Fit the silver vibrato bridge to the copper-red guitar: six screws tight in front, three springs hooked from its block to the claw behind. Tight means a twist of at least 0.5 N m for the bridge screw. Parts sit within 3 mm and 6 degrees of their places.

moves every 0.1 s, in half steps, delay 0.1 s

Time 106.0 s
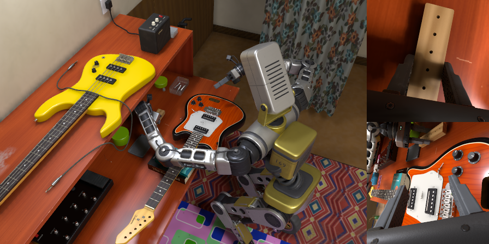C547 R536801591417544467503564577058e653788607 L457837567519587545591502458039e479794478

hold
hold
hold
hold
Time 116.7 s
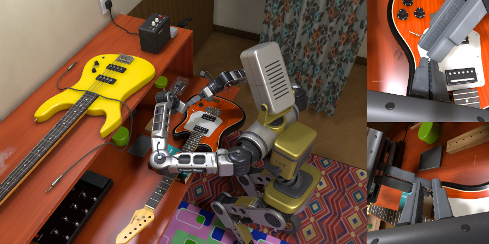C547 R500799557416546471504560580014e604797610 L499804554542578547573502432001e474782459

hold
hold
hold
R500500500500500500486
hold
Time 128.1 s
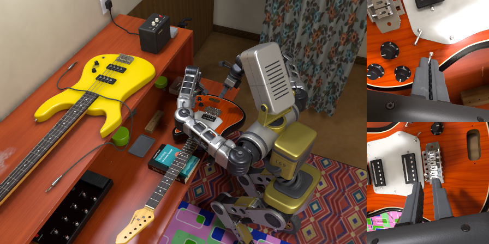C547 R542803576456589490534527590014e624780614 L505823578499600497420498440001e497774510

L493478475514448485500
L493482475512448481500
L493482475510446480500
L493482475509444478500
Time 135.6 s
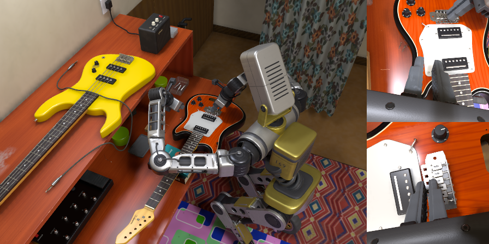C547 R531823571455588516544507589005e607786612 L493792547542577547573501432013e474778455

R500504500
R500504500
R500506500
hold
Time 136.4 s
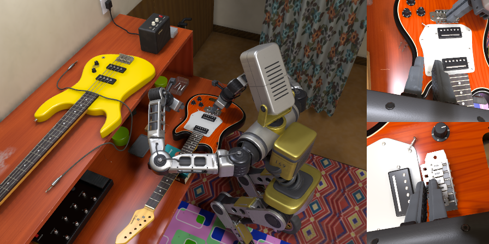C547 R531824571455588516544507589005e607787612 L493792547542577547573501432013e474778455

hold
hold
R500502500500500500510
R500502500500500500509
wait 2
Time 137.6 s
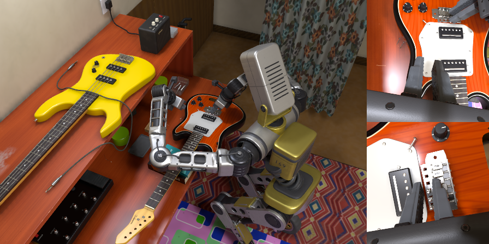C547 R531824571454588516544507589014e607787612 L494794549540581543577496437013e474776459

R501484501 L540542548449450505500
R500484500 L542544549451448509500
R503482503497498500500 L540542548454448512500
R512476505492496500500 L536538544460450514500
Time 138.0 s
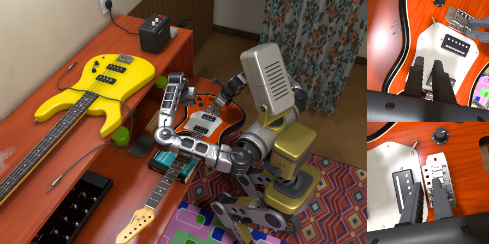C547 R531820571454588515544507590014e607785613 L504804561523595519596481477013e478769479

R520470508487494499500 L536536544463450517500
R524462509483492498500 L539538546463448523500
R527456512481492497500 L536540541468452523500
R529454513481492497500 L527542530477462519500
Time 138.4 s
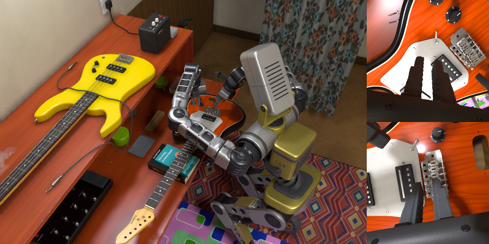C547 R536813573455589504540516590014e614783614 L512813571506600495598495519013e491765501

R526458510483492498500 L516542518486476512500
R523464508484492499500 L507538507495490506500
R514474505489494500500 L499526501
R506488503 L499512499
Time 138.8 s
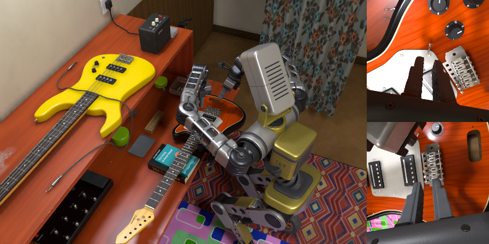C547 R541804575456589490534527590014e623781614 L515821574500599486594505534013e500767511

hold
L500500500
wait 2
L500512500
L497522500
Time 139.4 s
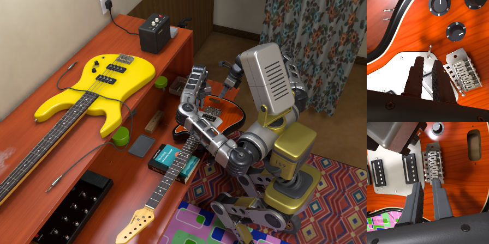C547 R542804576456589489534528590014e625781614 L515822574500599487594504534013e499768511

L497524500
L499520499
L499514499
L500510500
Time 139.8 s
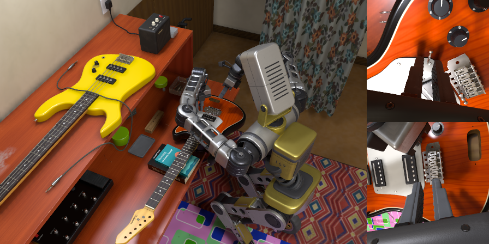C547 R542804576456589489534528590014e624781614 L514827574500599487594504534013e499770511

L500506500
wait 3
L500502500
hold
hold
L500502500499500499486
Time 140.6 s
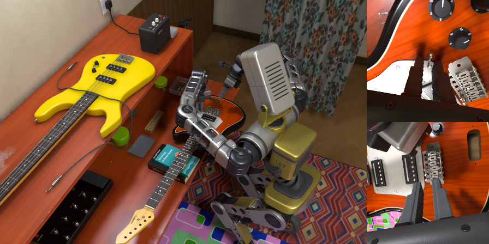C547 R542804576456589489534528590014e624781614 L514828574500599487594504534013e498771511

hold
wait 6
L500500500
L500496500
L501486501
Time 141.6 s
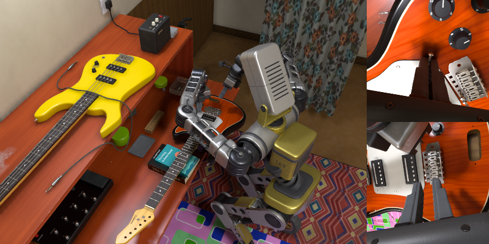C547 R541804576456589489534528590014e624781614 L514828574501599486594504534001e499771511

L501472501
L497466497506508497500
L490468488514522488500
L482472478522534482500
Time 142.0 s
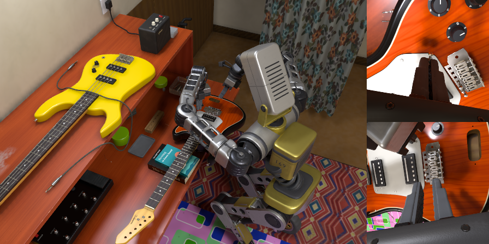C547 R542804576456589489534528590014e624781614 L514822574502599489596501529001e498768510

L481474474526540481500
R486496492498500509500 L479476473529542480500
R460486482490500526500 L479476473532542483500
R434476469481498542500 L478474471535542486500
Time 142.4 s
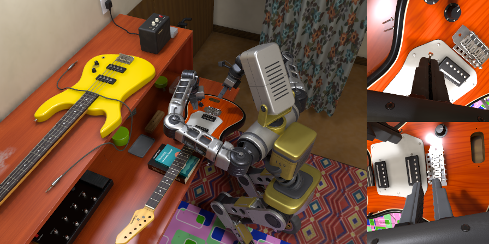C547 R540803575454588489533529590014e624781614 L510817569514599505599486502001e486769496

R416468461477498555500 L478474471536544487500
R410464458476498559500e494538497 L476474473536542490500
R416464461474498558500 L476474473538540491500e476518429
R428476466481498545500 L479474473539540496500e480522427
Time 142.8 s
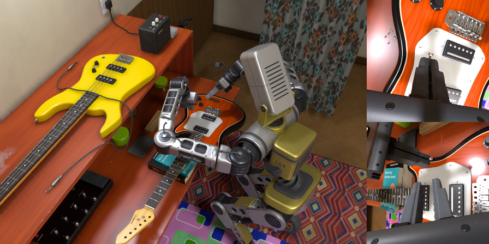C547 R521796566423558474514556582014e623788614 L504811562529592527591483462001e478774479

R438496473490498526500 L478472471541538497500
R450510478495500512500 L479474473538534497500
R461516486 L482480478533528500500
R476512491 L490486488523518502500
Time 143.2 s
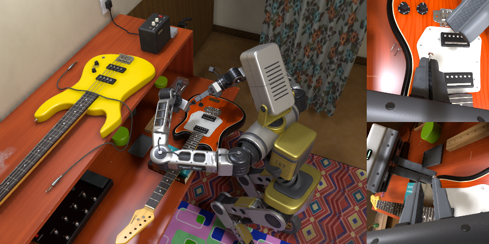C547 R510795561415542469503563578014e616795612 L500805556539582542578494438001e474780464

R488506495
R497502500 L500498500501502499500
L500500500
hold
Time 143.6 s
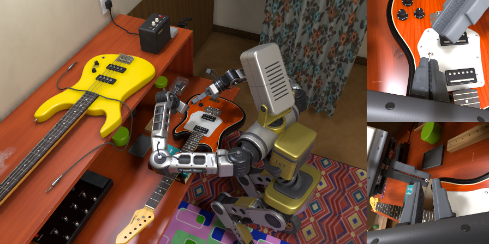C547 R506797560415542469503563577014e612797612 L499803555542577547573501432001e474782460

R496500499
R487502496499500501500
R480506492
R477510492
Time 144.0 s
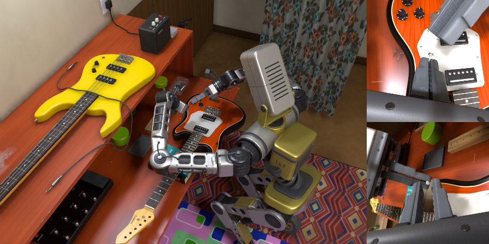C547 R504797559414541469503564577014e611797611 L499804554543577547573501432001e474782460

R478510491
R481510494
R488506495
R493502499
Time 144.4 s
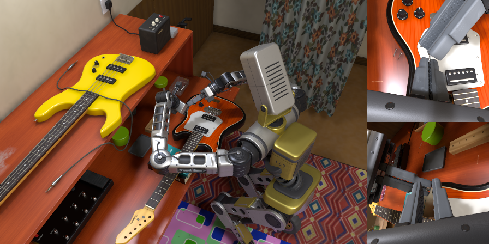C547 R500799557414541469503564577014e606799610 L499804554543577547573501432001e474782460

hold
R499500499
hold
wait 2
R500500500500500500486
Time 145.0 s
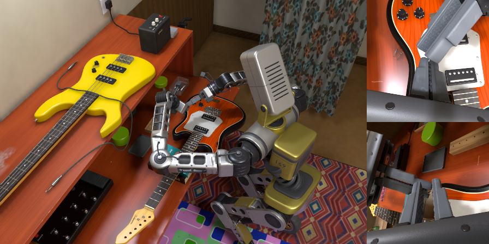C547 R499799557414541469503564577014e605799610 L499804554543577547573501432001e474782460

hold
hold
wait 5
L500500500500500500512
hold
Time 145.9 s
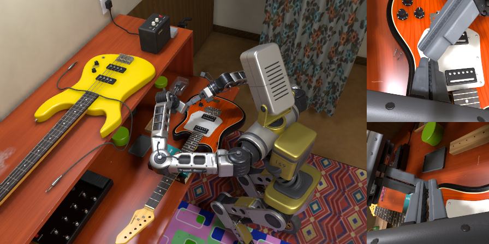C547 R499799557414541469503564577005e605799610 L499804555543577547573501432001e474782460

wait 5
L499498499
L497496497
L496492496
R503498503 L495490493
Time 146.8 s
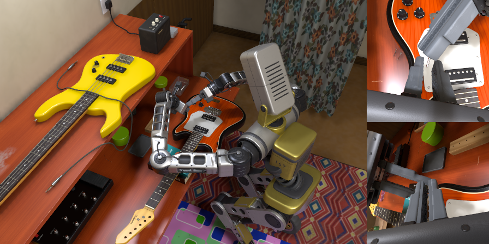C547 R499799557414541469503564577005e605799610 L499803554543577547573501432013e474782459

R507492507 L495490493
R518494513505502494500 L494490492
R532508521515506481500 L491486492
R545526528524512468500 L490482491
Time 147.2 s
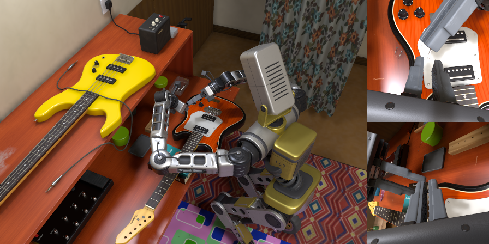C547 R501798559415543470504562578005e607798611 L497801553543577547573501432013e474781458

R555538532532516459500 L491480489
R558544534535516456500 L488476486
R556540530533514455500 L484470482
R556538530533514455500 L484472482
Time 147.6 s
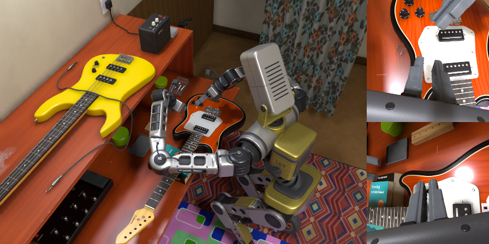C547 R513806566428569491527540588005e607789612 L495796550543577547573501432013e474779457

R561540531532514453500 L490482488
R553542525524510462500 L494490495
R536540514513504480500
R523538505
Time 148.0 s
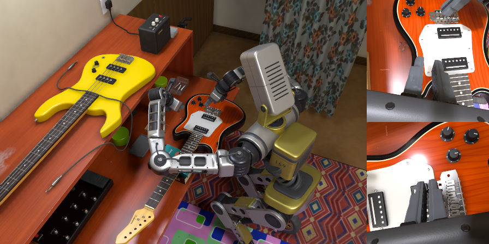C547 R524813571451586512542511590005e603782612 L493792547543577547573501432013e474777455

R516534501
R508522500
R504510501
hold
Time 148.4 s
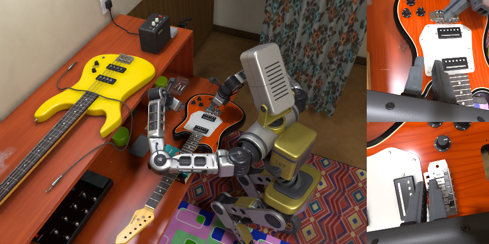C547 R528821573455588516543506590005e605785612 L492792547543577547573501432013e474777455

hold
hold
R499500499
R499502499503502500500
R499506499
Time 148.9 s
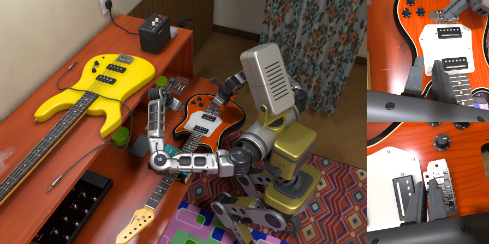C547 R528821573455588516544505590005e605785612 L493792547543577547573501432013e474777455

R499506499
R500506500
R500504500
R500504500
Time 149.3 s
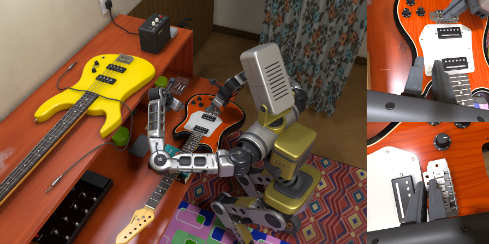C547 R528823572456588517544504590005e604785612 L493792547543577547573501432013e474777455

R500504500
R500506500
R500506500
hold
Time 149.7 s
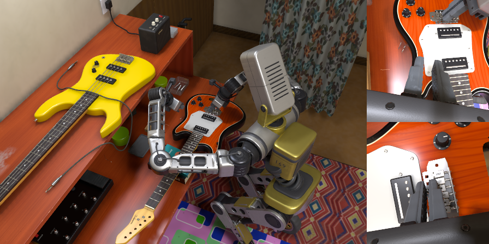C547 R528824572456588517544504590005e604786612 L493792547543577547573501432013e474777455

R500504500
R500504500
R499504501
hold
hold
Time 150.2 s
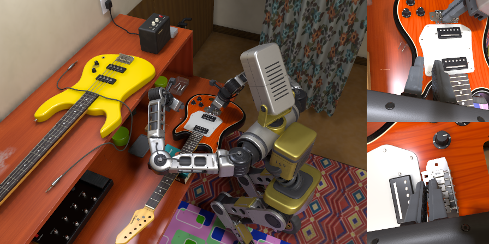C547 R528824572455588517544505590005e605786612 L493792547543577547573501432013e474777455

hold
L500500500
hold
hold
R500500500
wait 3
R500500500500500500510 L500500500500500500496
R500500500500500500509
hold
hold
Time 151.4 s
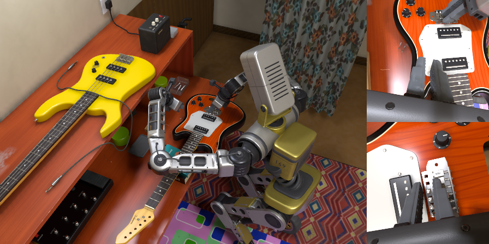C547 R528824572456588517544505590014e605786612 L493792547543577547573501432009e474777455

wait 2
L500508506497500503500
R500496500 L499526521491502513500
R500492500 L497546541480506525500
R499488501 L494568560469508534500
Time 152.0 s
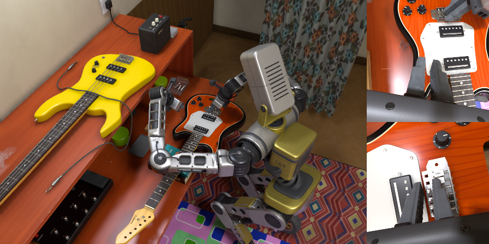C547 R528824572456588517544505590014e605786612 L493793548541579546573501432009e474777458

R500486503 L493580570463508540500
R501484501 L493580567463508540500
R507480501497498500500 L493576564463510540500
R514476502492496500500 L492578568462510541500
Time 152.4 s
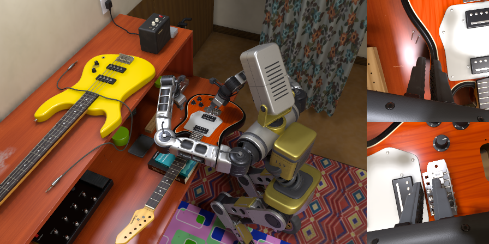C547 R529821573456588518544505590014e604785612 L491810563518596519567502426009e479773482

R523470505487494499500 L493572561466508537500
R530464506483494498500 L497558533481504521500
R533458506480492498500 L499548510496502507500
R534456507479492499500 L499548501
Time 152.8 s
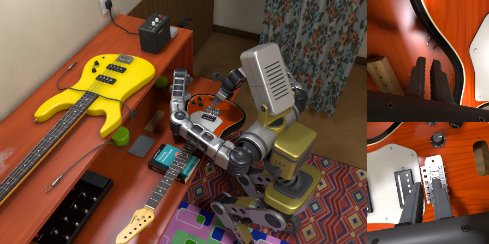C547 R533814574456589508541512590014e612783614 L490825575495600495562499422009e492774505

R533458509480492501500 L499546501
R529464507483494501500 L499536501
R520474505487496499500 L500524500
R511486502 L500512500
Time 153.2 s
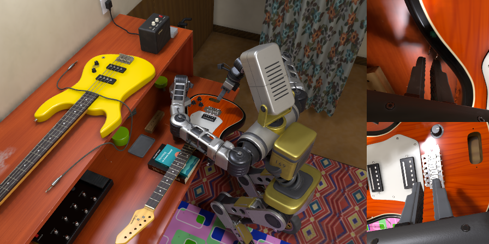C547 R540805575456589492536526590014e623781614 L490835575495600496562500422009e492778505

hold
hold
hold
L499512501
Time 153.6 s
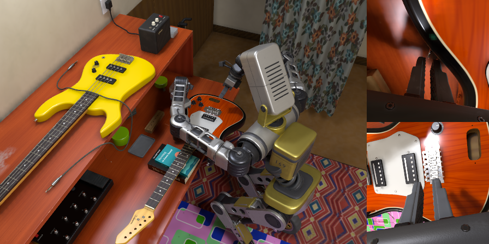C547 R542804575456589490535528590014e625780614 L490836575495600496562500422009e492779505

L497522500
L497524500497500500500
L499518501
R500500500500498500500 L501514501500500500500
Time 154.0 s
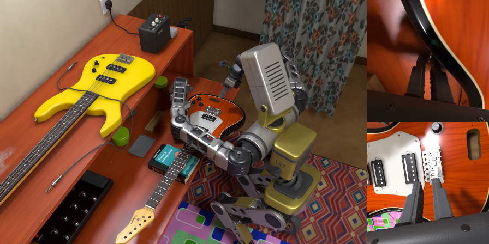C547 R542804575456589490535528590014e625780614 L489840575495600495562500422009e493781505

L500510500
L499506499
L500504500
hold
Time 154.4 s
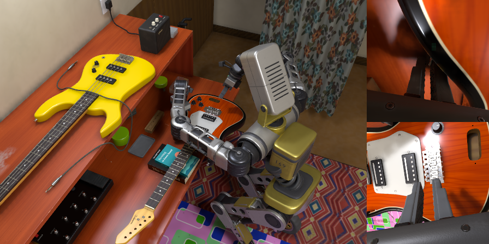C547 R542804575456589489534528590014e625780614 L489842575495600495562500422009e493782506

hold
L500502500
hold
hold
L500502500500500500491
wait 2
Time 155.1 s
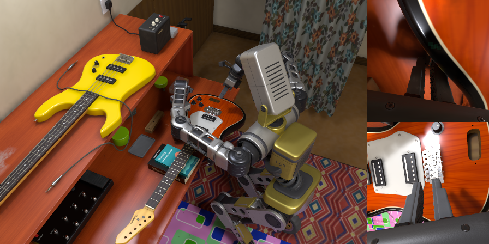C547 R542804575456589489534528590014e625780614 L489842575495600496562500422007e493782506

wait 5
L500500500
L500496500
L499484499
L499468499
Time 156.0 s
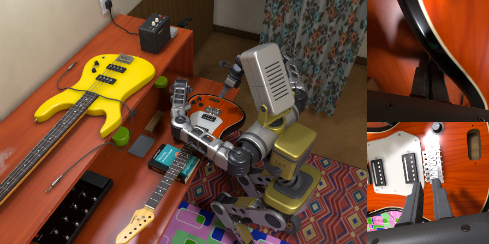C547 R542804575456589489534528590014e625780614 L489842575495600495562500422001e493782506

L497456497
L496450496
R487496493499500507500 L494446495
R462486482494500519500 L494444495
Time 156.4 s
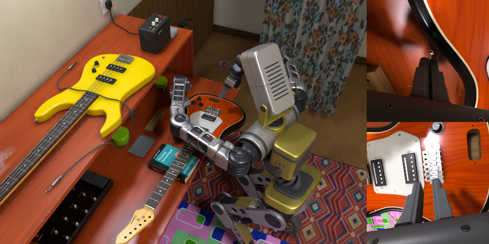C547 R542804575456589489534528590014e625780614 L489833574495600496562500422001e492777505

R434472469487498535500 L502446486508498491500
R405456456484496550500 L514450470524494476500
R395450449483494557500 L524450457535490465500
R403454452482494555500 L528448449539490460500
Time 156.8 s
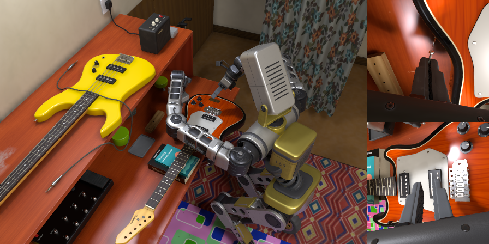C547 R531799571440579483527539588014e620784614 L489823572499600501563501422001e486773497

R421474462486496539500 L530448449538490459500
R439502474494500519500 L530446449536490457500
R457520485 L526450456534492460500
R470520491 L521458462528494466500
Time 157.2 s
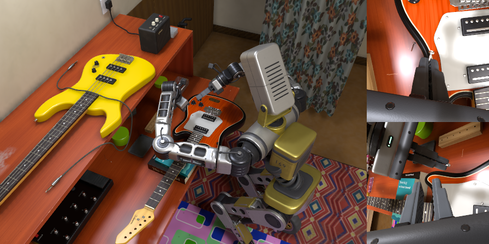C547 R510793561419553474508555583014e610791613 L496810560529590533571504429001e476778472

R480514495 L515472475519496477500
L507488490
hold
hold
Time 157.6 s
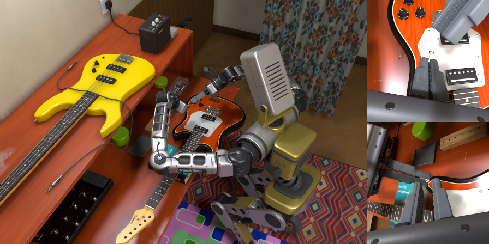C547 R506795559419552474508555583014e606793611 L499803554542578547573502432001e474783460

hold
hold
R493502499497498503500e500498500
R484504496496498504500
R480508495497500503500
